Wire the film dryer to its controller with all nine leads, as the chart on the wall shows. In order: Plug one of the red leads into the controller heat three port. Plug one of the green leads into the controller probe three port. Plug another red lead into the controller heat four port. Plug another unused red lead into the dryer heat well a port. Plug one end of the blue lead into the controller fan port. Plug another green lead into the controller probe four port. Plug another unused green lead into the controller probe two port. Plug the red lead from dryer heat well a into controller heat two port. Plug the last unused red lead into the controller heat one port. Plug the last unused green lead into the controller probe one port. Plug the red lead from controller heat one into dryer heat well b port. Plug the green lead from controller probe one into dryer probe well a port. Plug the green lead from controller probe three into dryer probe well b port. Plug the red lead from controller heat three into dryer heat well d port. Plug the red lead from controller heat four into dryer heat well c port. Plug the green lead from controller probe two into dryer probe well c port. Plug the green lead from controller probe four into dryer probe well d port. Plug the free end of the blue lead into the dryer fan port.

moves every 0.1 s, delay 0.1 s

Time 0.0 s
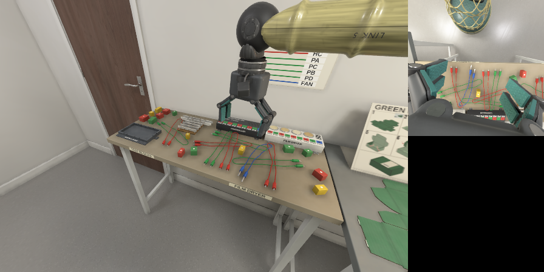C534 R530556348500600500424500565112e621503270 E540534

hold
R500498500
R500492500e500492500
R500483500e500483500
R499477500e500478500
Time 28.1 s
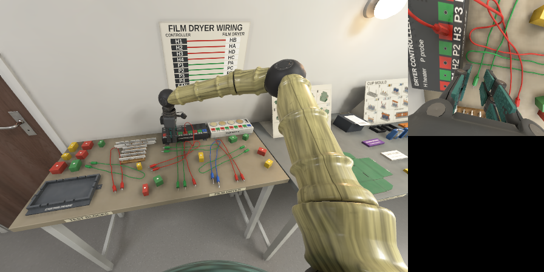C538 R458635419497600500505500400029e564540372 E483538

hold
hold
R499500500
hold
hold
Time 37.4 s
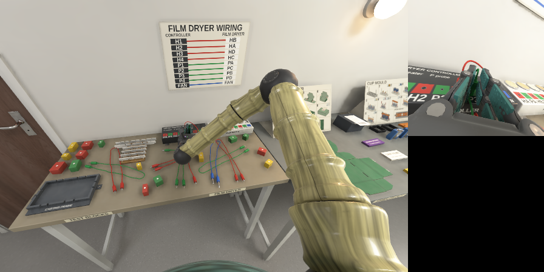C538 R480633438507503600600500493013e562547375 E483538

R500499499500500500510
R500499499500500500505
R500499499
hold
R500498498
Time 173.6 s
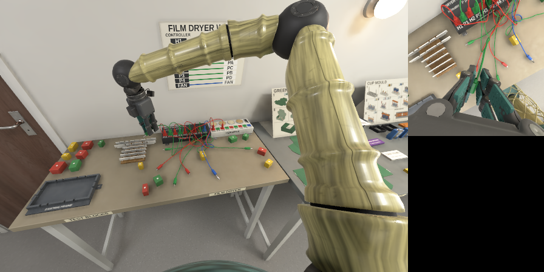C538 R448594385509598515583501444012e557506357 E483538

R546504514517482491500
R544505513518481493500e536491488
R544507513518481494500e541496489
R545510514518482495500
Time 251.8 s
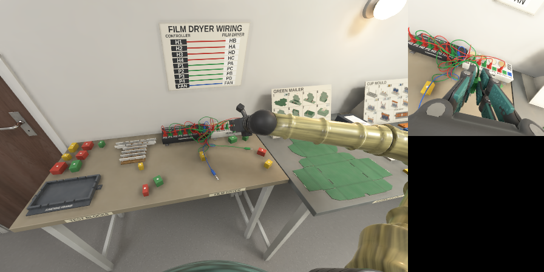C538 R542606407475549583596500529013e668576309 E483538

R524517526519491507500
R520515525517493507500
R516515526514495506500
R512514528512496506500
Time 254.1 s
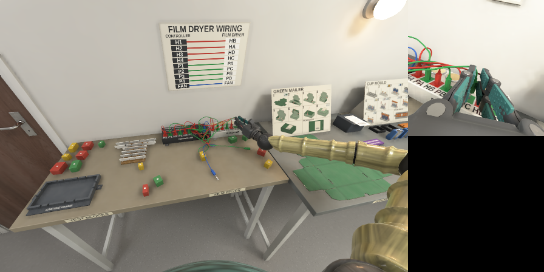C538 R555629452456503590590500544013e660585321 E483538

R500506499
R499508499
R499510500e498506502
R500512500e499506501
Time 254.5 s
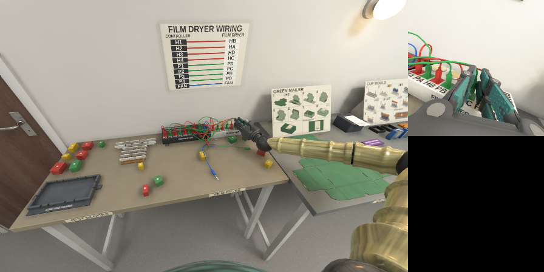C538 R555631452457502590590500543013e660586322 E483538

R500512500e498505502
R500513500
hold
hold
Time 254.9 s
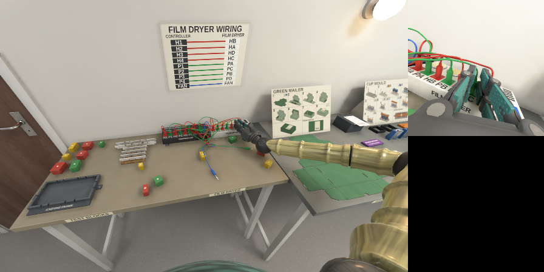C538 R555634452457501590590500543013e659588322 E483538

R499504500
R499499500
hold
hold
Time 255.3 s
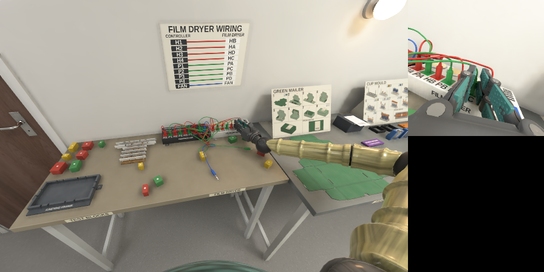C538 R555634452457502590590500543013e659587322 E483538

hold
R500499500500500500510
R500499500500500500505
hold
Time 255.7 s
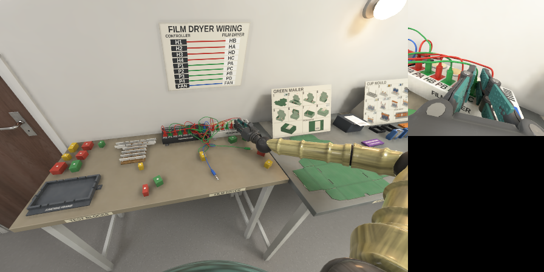C538 R555634452457503590590500543014e659587322 E483538

hold
R501499495
R505498487
R508495483497500498500
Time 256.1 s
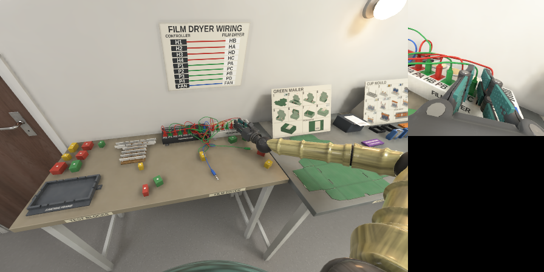C538 R555633451457503590590500543018e660587321 E483538

R507492485492500496500
R505491487489500494500
R503492490488500494500
R502492493488500494500
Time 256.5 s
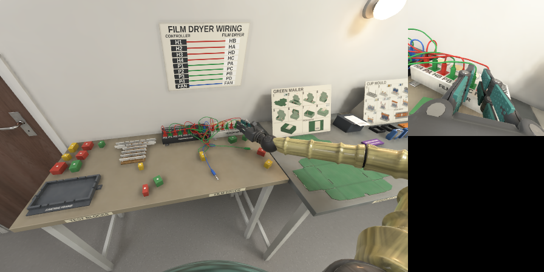C538 R558631445457514589590499543018e664583314 E483538

R501493496488500494500
R500494496488500494500
R501495496488500494500
R502495495487500494500
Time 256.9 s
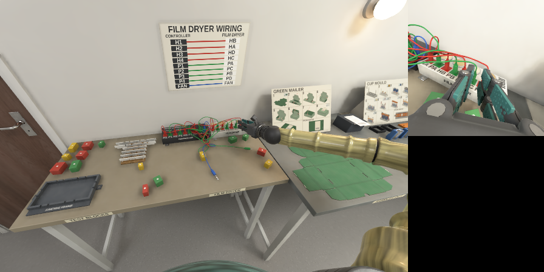C538 R559628442460533585590499543018e666577312 E483538

R502495495486500494500
R502495494486500493500
R502495494486499492500
R503495492483498491500e495488507
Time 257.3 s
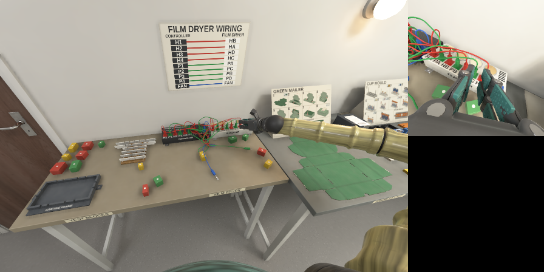C538 R561626440463552577590500543018e665571313 E483538

R504494490480497490511
R504495488478495488500
R505494488476493486500
R505493487476491485500
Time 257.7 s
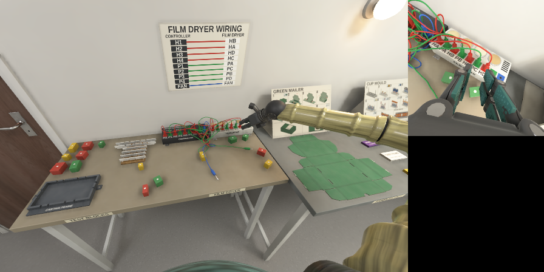C538 R563624435470579554587499549029e661562319 E483538

R505493487476489484500
R505493486477489483500
R505493486478488482500
R505493484481486483500
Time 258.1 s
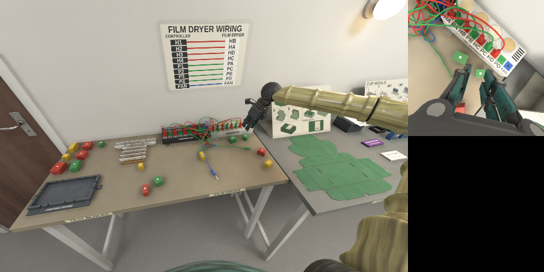C538 R565621429485597519578500563029e651552329 E483538

R504492480484483484500
R498497478490479487500
R487506478496474493500
R482518481499471497500e497506505
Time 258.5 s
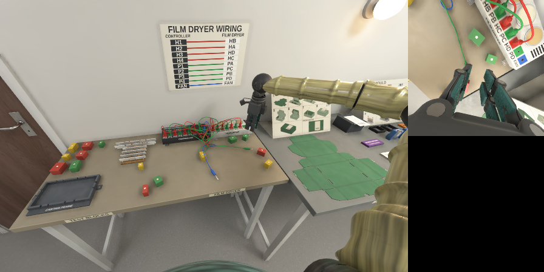C538 R566618422501600500560500580029e646547334 E483538

R484527486499471499500e498511506
R488532491499474500500
R490531492500478500500
R491527493500485500500
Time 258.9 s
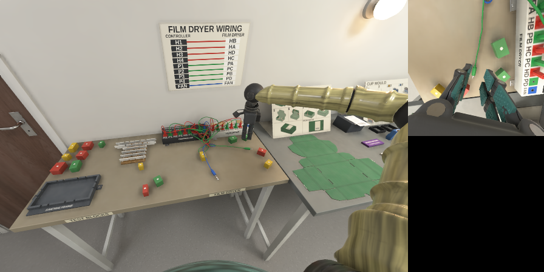C538 R559629415504600499522500598029e644550336 E483538

R492521494
R495514496500499500500
R497509498
R498504499
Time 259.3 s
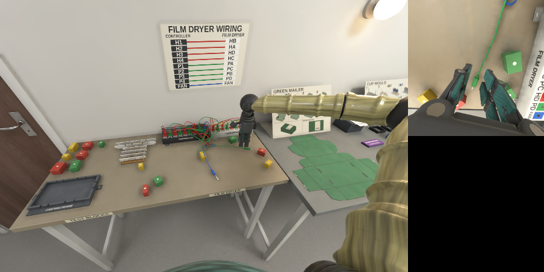C538 R556639413504600499509500600029e643552338 E483538

hold
hold
hold
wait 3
R502503501501501500489
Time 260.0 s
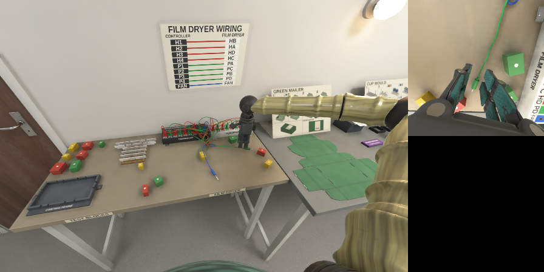C538 R556640413504600499509500600029e643553338 E483538

R504507503501503500500
R506512505500504501500
R506514505500505501500
R506513503
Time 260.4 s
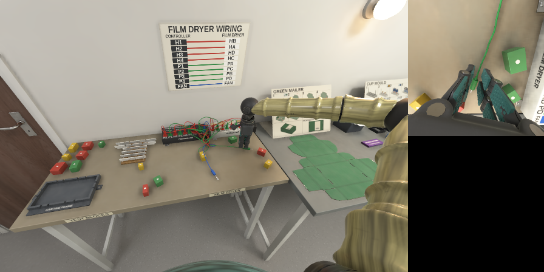C538 R558645415503600500514500599018e643554338 E483538

R504511500
R502507499
R501504499
R500502500
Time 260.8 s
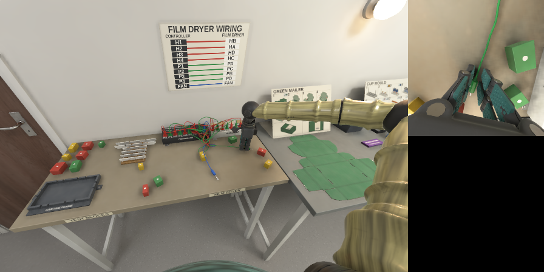C538 R560648415503600500515500599018e644555338 E483538

hold
hold
R500499499500500500482
hold
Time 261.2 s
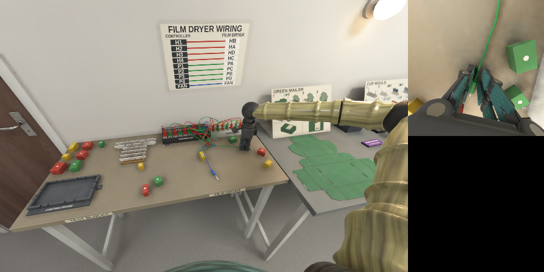C538 R560649415503600500515500599018e644556338 E483538

hold
R499499500
hold
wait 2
R499490500
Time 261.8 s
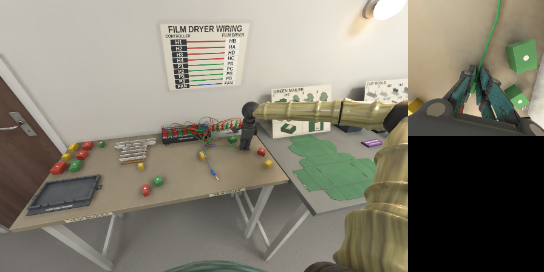C538 R560648415503600500515500599013e644556338 E483538

R499480500500502499500
R500472499500510500500
R501469498500517501500
R502470499502521505500
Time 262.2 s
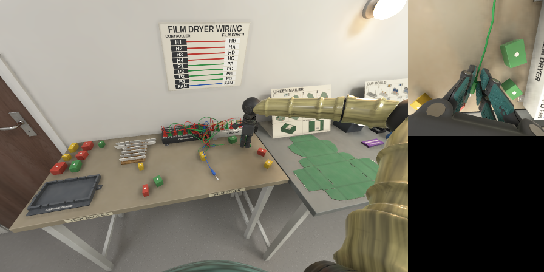C538 R560639415503600500525499597013e645552336 E483538

R504474499504523510500
R507478499507522514500
R508480499509520517500
R508482501512518517500
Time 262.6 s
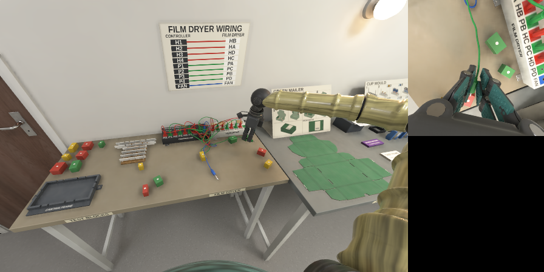C538 R562629415488599509555499583013e656557324 E483538

R509483504513517516500
R508483508514517515500
R508485511515518515500
R508489514517518513500
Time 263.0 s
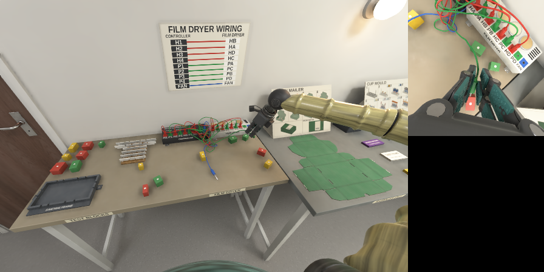C538 R566622417471590534575499566013e666566310 E483538

R508494517518518512500
R506499519519518511500
R505501519519518509500
R504501518519516508500
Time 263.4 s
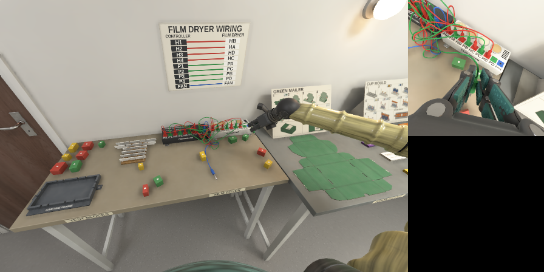C538 R569620424470574560589500545013e670572303 E483538

R503502518519514507500
R502501518519510506500
R501501519519506505500
R501501519519504504500
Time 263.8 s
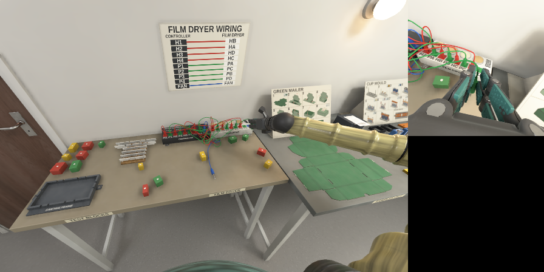C538 R571620432478551583597500526013e670574303 E483538

R499502518519502504500
R497504517519500504500
R497505516518500504500
R496508520517500503500
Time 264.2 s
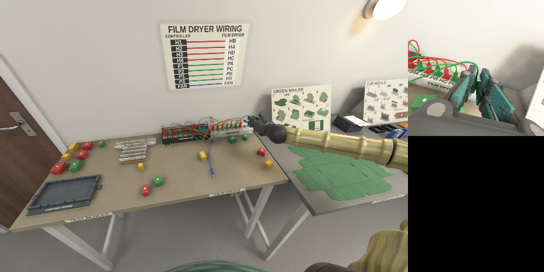C538 R571621440478525594597500523013e669575307 E483538

R495511526515500503500
R494513526510500502500
R495512520505500501500
R497508512
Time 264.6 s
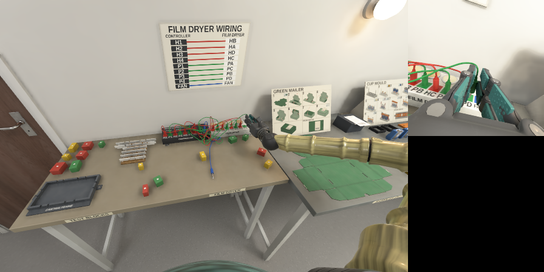C538 R570625450477504597597500523013e663576317 E483538

R498505506e497505506
R498503503e499504502
Re499500501
hold
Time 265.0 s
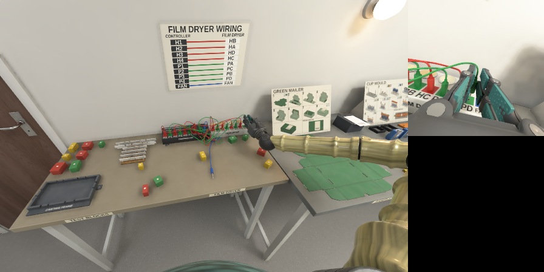C538 R569628454477503597597500523013e660577321 E483538

hold
hold
hold
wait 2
R500502499
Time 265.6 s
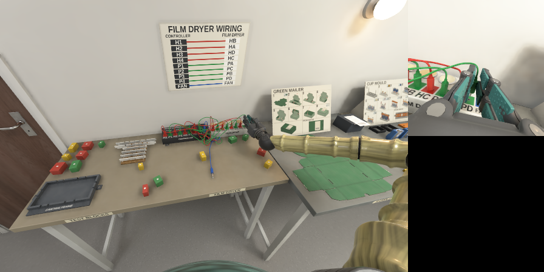C538 R569628454477503597597500523013e660577321 E483538

R500505499
R500506500
R499506500
R499506499
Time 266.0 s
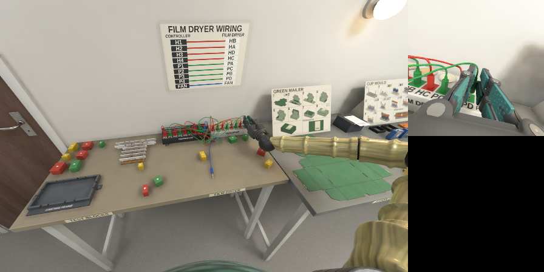C538 R569630454477503597597500523013e660577322 E483538

R499507499
R500510499
R500512499
R500511499
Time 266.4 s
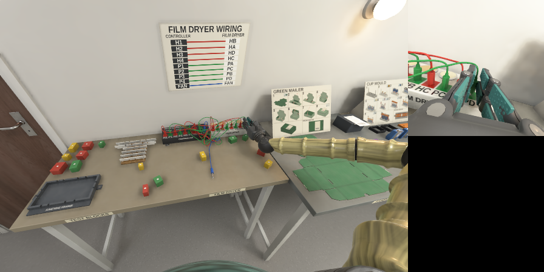C538 R569633454477502597597500523013e659578323 E483538

R500512499
hold
hold
R500502499
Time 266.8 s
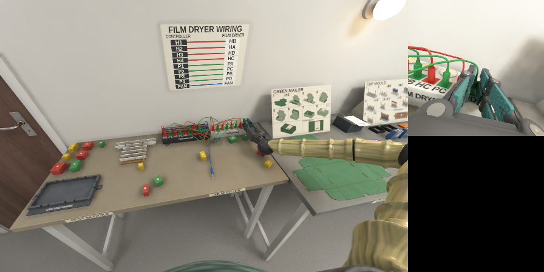C538 R569634455477501597597500523013e659579324 E483538

R500498499
R500497499
hold
hold
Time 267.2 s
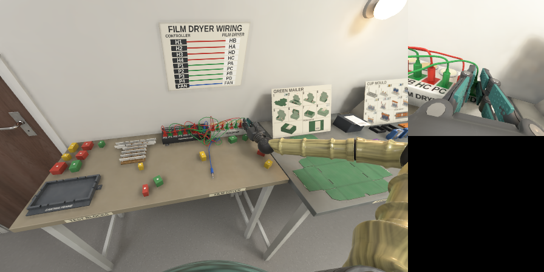C538 R569634454477503597597500523013e659578323 E483538

R499499499
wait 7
R499499499500500500510
R500499499500500500505
R500498499
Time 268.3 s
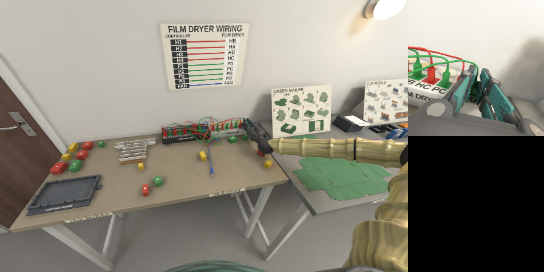C538 R569634454477503597597500523013e659578323 E483538

R500498499
R500499497
R502499490
R504495481
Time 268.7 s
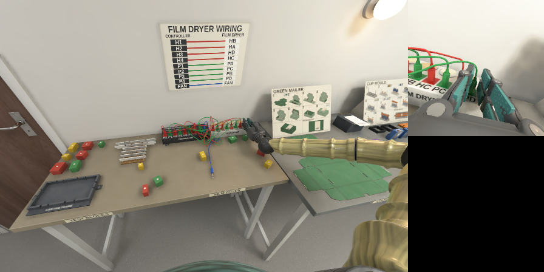C538 R569633453477503597597500523018e660578321 E483538

R506485474
R507476470498500499500
R508471465493501498500
R508471462489501497500
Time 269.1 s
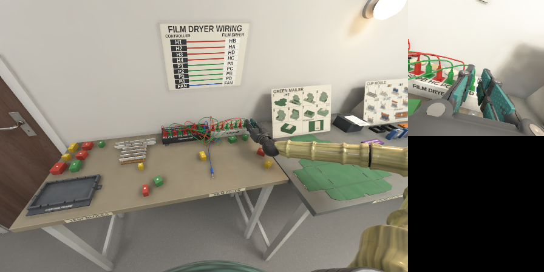C538 R572627442478506597598499522018e668578308 E483538

R502478464486501497500
R496486469484501497500
R487492473482502496500
R480496474481502496511
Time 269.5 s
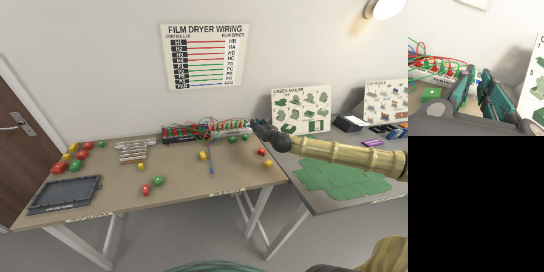C538 R573619428480524595598500520018e673580297 E483538

R476499475481502496500
R474501477481502496500
R472502478480502496500
R471503480480502497500
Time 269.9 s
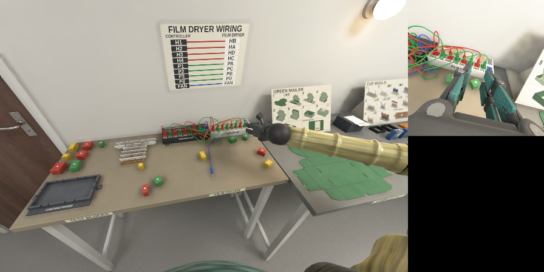C538 R562618416486553583599500517029e670574304 E483538

R471504480480502497500
R471504481481502496500e480479534
R470504482481502496500e475479537
R470505482480503497500
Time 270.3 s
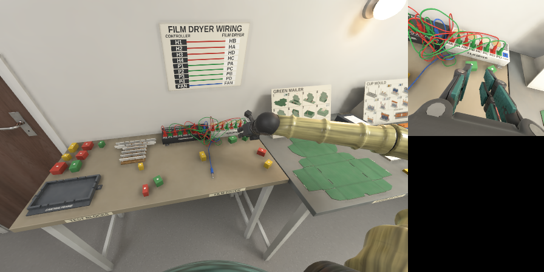C538 R552620409490573568599500515029e664567314 E483538

R470505482480503497500
R470505482480502497500
R470506483480502498500
R470507482480502498500
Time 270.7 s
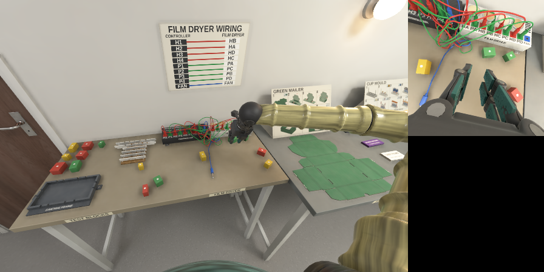C538 R538622400495591542599500511029e649556332 E483538

R470508482480502498500
R470508482481503498500
R468512481481503498500
R466516480481502498500e464498530
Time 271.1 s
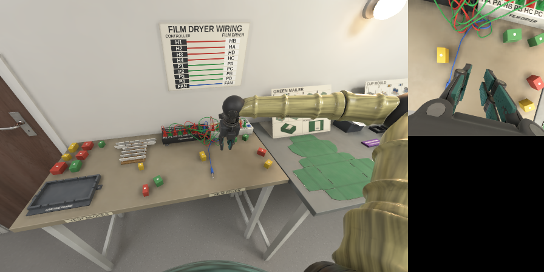C538 R527625393498598518600500508029e639551342 E483538

R468521482486501499500e469504526
R473525484492501500500e475506520
R481522488e481506514
R487516492499500500500
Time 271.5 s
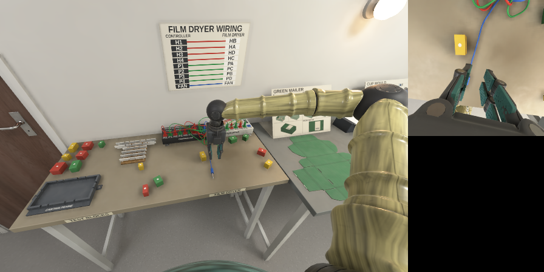C538 R514634385501600497600500506029e626551352 E483538

R492510495
R495506497
R497503498
hold
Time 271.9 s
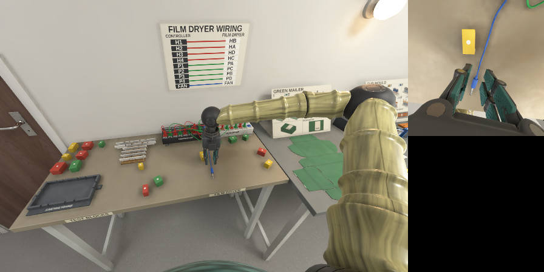C538 R510639382501600496600500506029e622552356 E483538

hold
hold
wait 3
R501504498500500500489
R503508496
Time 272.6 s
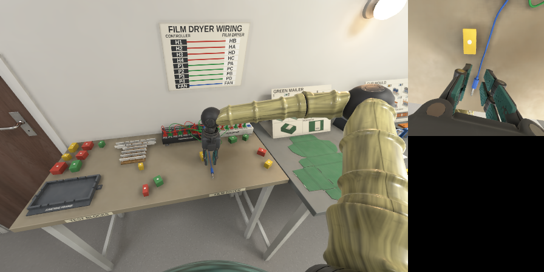C538 R509640382500600496600500506029e622552356 E483538

R505512495
R505514495
R503514495
R501511496
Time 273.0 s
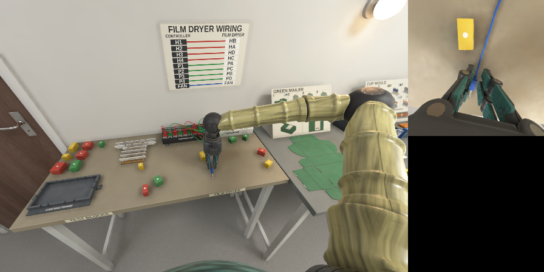C538 R511645380501600496600500506018e623554355 E483538

R500508497
R500505498
hold
hold
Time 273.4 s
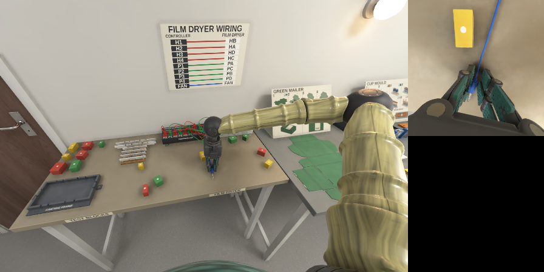C538 R512648379500600496600500506018e623556355 E483538

R499500499500499500482
hold
R500500500
hold
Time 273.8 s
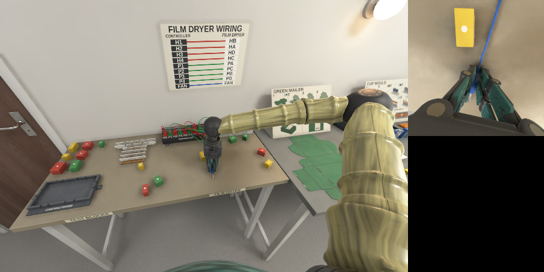C538 R512648379500600496600500507013e623556356 E483538

hold
hold
R499491500
R500480500
R501468500501500500500e508490493
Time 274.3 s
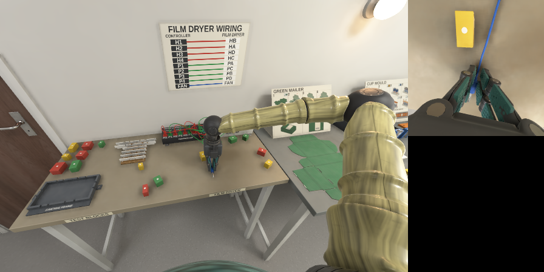C538 R512646379500600496600500507013e623555355 E483538

R503461501504500501500e512488489
R512457506509500501500e518487483
R522458511514499501500
R534466516519498501500
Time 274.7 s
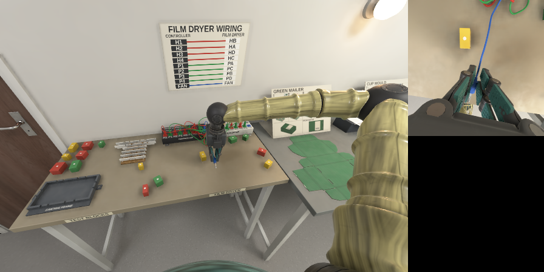C538 R517627382499600509600501508013e633549347 E483538

R541475520523498501500
R545481522526498502500
R546484523526498503500
R546486524526498503500
